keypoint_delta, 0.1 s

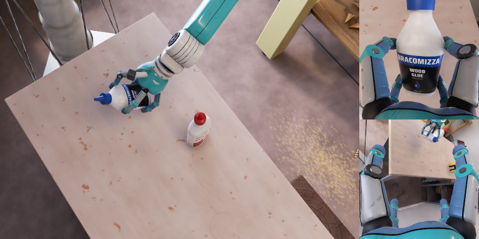R -581 893 526, 83 56 -4, 0 -8 -100, 126, tips 0 -73 123, 72 0 123, 0 72 123, -72 0 123. L -122 1115 485, -66 70 -27, -75 -55 38, 88, tips 0 52 123, 48 0 123, 0 -50 123, -50 0 123. Camera 1209, 1 93 36, 100 -1 0

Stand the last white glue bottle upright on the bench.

R500500500500501501500500501 L522510520497472489458468491t500475497i460500488m500540489r541500489
